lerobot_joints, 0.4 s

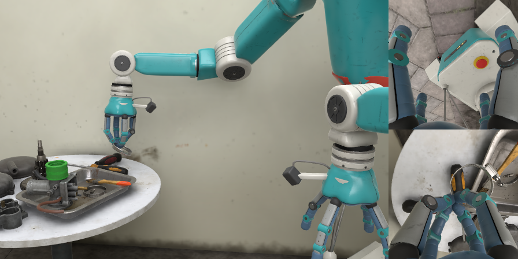R joints 5 49 34 74 54 -87 -22, 332 -688 88, 14 5 -99, 97 -20 13, 0, tips 0 -5 123, 10 0 122, 0 5 120, -7 0 123. L joints 77 10 -92 99 -124 81 21, 288 -40 67, 0 1 -100, 0 -100 -1, 126, tips 0 73 123, 73 0 123, 0 -73 123, -73 0 123. Torso joints 114. Camera 831 261 396, -60 -76 -25, -78 62 0
{"right_j1.pos": 4.9, "right_j2.pos": 48.5, "right_j3.pos": 34.0, "right_j4.pos": 74.4, "right_j5.pos": 53.8, "right_j6.pos": -86.9, "right_j7.pos": -21.5, "right_grip.pos": 0, "right_thumb_x.pos": 0.0, "right_thumb_y.pos": -4.8, "right_thumb_z.pos": 122.6, "right_index_x.pos": 9.6, "right_index_y.pos": 0.0, "right_index_z.pos": 122.3, "right_middle_x.pos": 0.0, "right_middle_y.pos": 5.4, "right_middle_z.pos": 120.3, "right_ring_x.pos": -6.6, "right_ring_y.pos": 0.0, "right_ring_z.pos": 122.8, "left_j1.pos": 77.2, "left_j2.pos": 9.7, "left_j3.pos": -91.7, "left_j4.pos": 98.9, "left_j5.pos": -124.5, "left_j6.pos": 81.5, "left_j7.pos": 20.5, "left_grip.pos": 100, "left_thumb_x.pos": 0.0, "left_thumb_y.pos": 72.7, "left_thumb_z.pos": 123.1, "left_index_x.pos": 72.8, "left_index_y.pos": 0.0, "left_index_z.pos": 123.1, "left_middle_x.pos": 0.0, "left_middle_y.pos": -72.8, "left_middle_z.pos": 123.1, "left_ring_x.pos": -72.8, "left_ring_y.pos": 0.0, "left_ring_z.pos": 123.1, "t1.pos": 113.6}

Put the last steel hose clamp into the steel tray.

{"right_j1.pos": 7.0, "right_j2.pos": 48.3, "right_j3.pos": 33.3, "right_j4.pos": 74.0, "right_j5.pos": 52.1, "right_j6.pos": -86.6, "right_j7.pos": -17.4, "right_grip.pos": 0, "right_thumb_x.pos": 0.0, "right_thumb_y.pos": 7.7, "right_thumb_z.pos": 114.7, "right_index_x.pos": -8.5, "right_index_y.pos": 0.0, "right_index_z.pos": 110.5, "right_middle_x.pos": 0.0, "right_middle_y.pos": -8.6, "right_middle_z.pos": 110.8, "right_ring_x.pos": 12.4, "right_ring_y.pos": 0.0, "right_ring_z.pos": 110.1, "left_j1.pos": 77.2, "left_j2.pos": 9.7, "left_j3.pos": -91.7, "left_j4.pos": 98.9, "left_j5.pos": -124.5, "left_j6.pos": 81.5, "left_j7.pos": 20.5, "left_grip.pos": 100, "left_thumb_x.pos": 0.0, "left_thumb_y.pos": 72.7, "left_thumb_z.pos": 123.1, "left_index_x.pos": 72.8, "left_index_y.pos": 0.0, "left_index_z.pos": 123.1, "left_middle_x.pos": 0.0, "left_middle_y.pos": -72.8, "left_middle_z.pos": 123.1, "left_ring_x.pos": -72.8, "left_ring_y.pos": 0.0, "left_ring_z.pos": 123.1, "t1.pos": 113.6}
